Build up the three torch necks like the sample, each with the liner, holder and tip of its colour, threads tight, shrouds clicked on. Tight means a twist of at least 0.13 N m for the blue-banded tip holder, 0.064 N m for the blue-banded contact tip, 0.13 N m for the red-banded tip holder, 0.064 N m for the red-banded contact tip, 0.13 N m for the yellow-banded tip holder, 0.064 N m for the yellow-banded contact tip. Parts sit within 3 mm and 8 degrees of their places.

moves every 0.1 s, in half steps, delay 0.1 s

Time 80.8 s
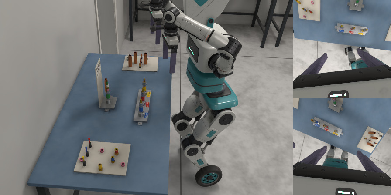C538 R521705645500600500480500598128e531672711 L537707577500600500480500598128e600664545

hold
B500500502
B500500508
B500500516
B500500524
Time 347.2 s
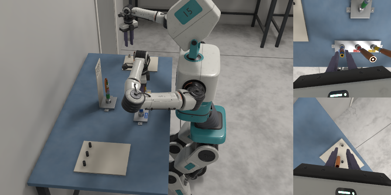C538 R477768740500600500579500562036e546708713 L502761574500600500483500599028e494704501

L500502500500394500500
L500504500500394500500
L500502500500396500500e509478496
L499502498500396500500
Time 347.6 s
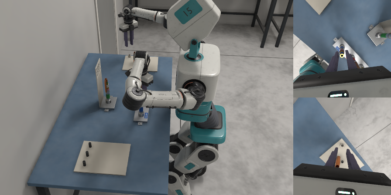C538 R477768740500600500579500562036e546708713 L502762574500600500417500556028e496700500

L500502500500396500500
L500502500500396500500e510478498
L500502500501396502500
L500502500500396500500
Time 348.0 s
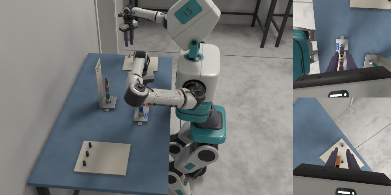C538 R477768740500600500579500562036e546708713 L502762574500600500402500479028e498695499

L502502499500396500500e511476500
L500502500500396500500
L500502500500396500500
L500502500500396500500
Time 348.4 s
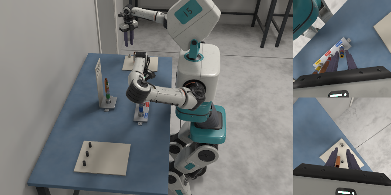C538 R477768740500600500579500562036e546708713 L502763574500600500447500415028e500691499

L500502500500396500500e514472502
L500504500500396500500
L501502502500396500500
L500502500500396500500
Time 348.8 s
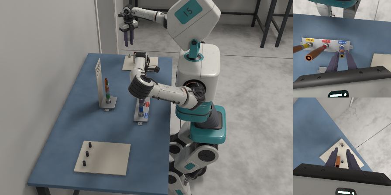C538 R477768740500600500579500562036e546708713 L502764574501600500524500403028e503685500

L500502500500396500500e517470508
L500502500500398500472
L500500500498410501500
L500500500500426500500
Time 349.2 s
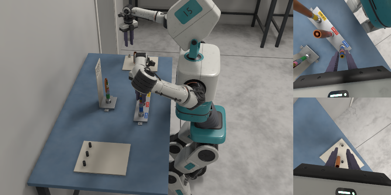C538 R477768740500600500579500562036e546708713 L502764574500600500585500448028e506679501

L500500500500458500500
L500500500500486500500
hold
hold
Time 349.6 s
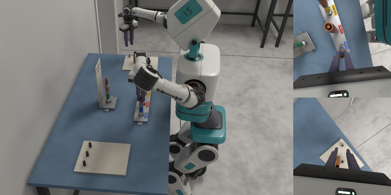C538 R477768740500600500579500562036e547708713 L502764574500600500596500473017e508677502

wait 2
L500500500500532500500
L500500500500564500500
L500500500500584500500
L500500500500596500500e486524493
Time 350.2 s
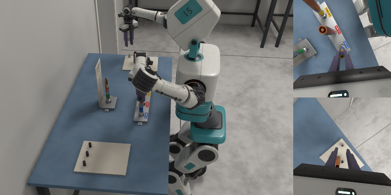C538 R477768740500600500579500562036e546708713 L502764574500600500587500450017e506679501

L500500500500600500500
L500500500500600500500
L500500500500602500500
L500500500500602500500e489522496
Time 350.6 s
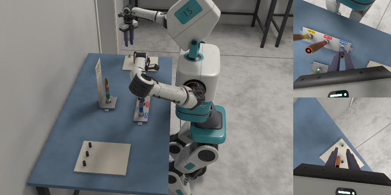C538 R477768740500600500579500562036e546708713 L502764574500600500530500404017e503685500

L500500500500600500500
L499500498500600500500
L499500498500602500500
L499500498500602500500e491518500
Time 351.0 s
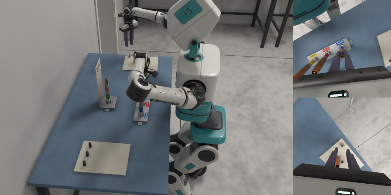C538 R477768740500600500579500562036e546708713 L502764574500600500454500411017e500690500

L499500498500600500500
L499500498500600500500
L499500498500602500500
L499500498500602500500
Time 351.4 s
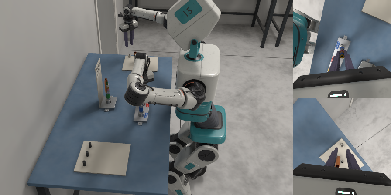C538 R477768740500600500579500562036e546708713 L502764574500600500405500469017e498695499

L499500498500600500500e495516498
L499500498500600500500
L499500498500602500500
L499500498500602500500
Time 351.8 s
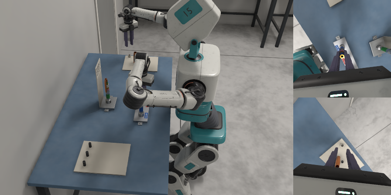C538 R477768740500600500579500562036e546708713 L502764574500600500411500545017e496700499

L499500498500600500500e496514500
L499500498500602500500
L499500498500602500500
L500500500500604500500
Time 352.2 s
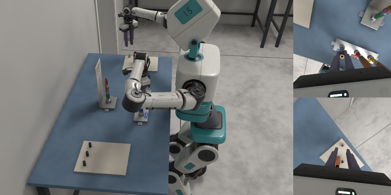C538 R477768740500600500579500562036e546708713 L502764574500600500467500594018e495704499

L502500499500604500500e495514504
L502500499498604501500
L499500498498602501500
L499500498500598500512
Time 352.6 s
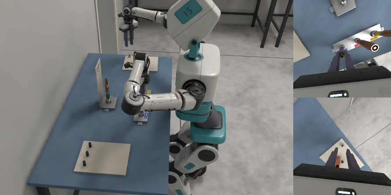C538 R477768740500600500579500562036e546708713 L502764574500600500544500590019e494708500

L499500498500586500500e497514499
L499500498500568500500
L501500502500538500500
hold
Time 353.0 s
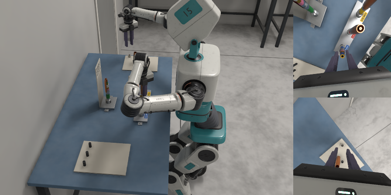C538 R477768740500600500579500562036e546708713 L502764574500600500589500546031e493711501

L500500500500502500500
hold
hold
hold
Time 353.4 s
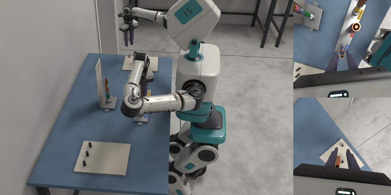C538 R477768740500600500579500562036e546708713 L502764574500600500591500541031e493712501

R501522502
R503550501
R503576501
R500590500
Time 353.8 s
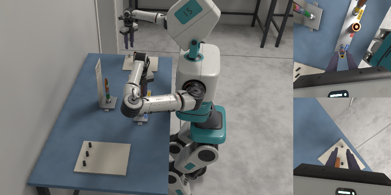C538 R477776740500600500579500562036e547710714 L502764574500600500591500541031e493712501

R500578500
R500556500
R500532500
R500516500
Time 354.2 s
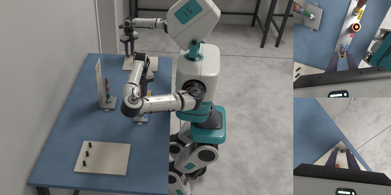C538 R477791740500600500579500562036e548717715 L502764574500600500591500541031e493712501

hold
hold
R500500500500500500478
hold
hold
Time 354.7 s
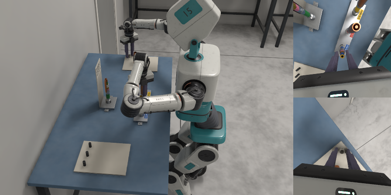C538 R477792740500600500579500562036e548718715 L502764574500600500591500541031e493712501

hold
hold
hold
hold
R500500500500500500490
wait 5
R499478498 L500480500500492500500
R500452496 L500458500500482500500
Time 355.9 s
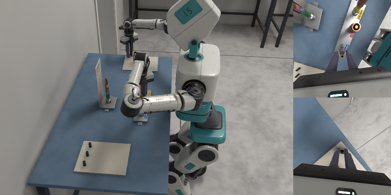C538 R477792740500600500579500562020e548718715 L502764574501600500591500542031e493712501

R502424484 L501438497500476500500e510454502
R505410472e513458501 L499426492500474500530e521432493
R509408452 L492438473500472500500e527448472
R511418436 L486460449500472500500e528478455
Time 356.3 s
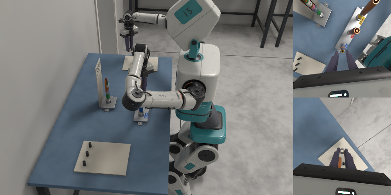C538 R478774735499600500579500562020e550711715 L501750573500600500582500558031e495702500

R512432420 L480480426500472500500e534500434
R514444408 L475492410500472500500e551500418
R515458401 L474496404500472500500e557506417
R515468397 L474496404498472501500e552518426
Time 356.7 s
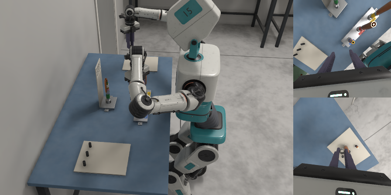C538 R481760717499600501579500562020e555705716 L497746556500600501567499574061e504699486

R515478392 L472498403497472499500e552522435
R515484392 L472498403497472499500
R515486392 L474496404498472501500
R514486390 L474498404498472501500
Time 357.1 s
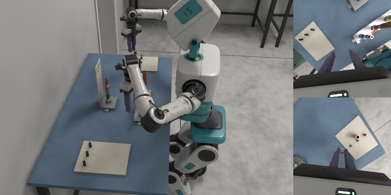C538 R484755694500600501579500561020e555702716 L491745534500600501549499587061e516704471

R515486392 L473500407498472501500
R515486392e471474476 L475500415498472501500
R515486392e469470470 L482502436498472501500
R515486392e466472467 L487504457498476501500
